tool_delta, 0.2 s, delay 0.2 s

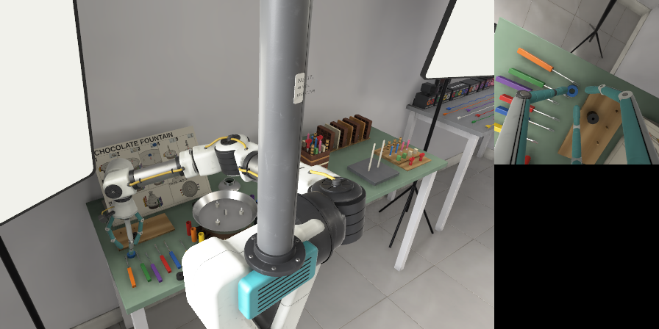R -399 874 880, -5 100 -5, -47 2 88, 42, tips 0 -27 199, 23 13 200, -24 14 200. Base. Camera 907, 0 52 85, 100 -1 0

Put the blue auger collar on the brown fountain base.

R498495519499500500503t500500500i500501500m500500500 B500500500
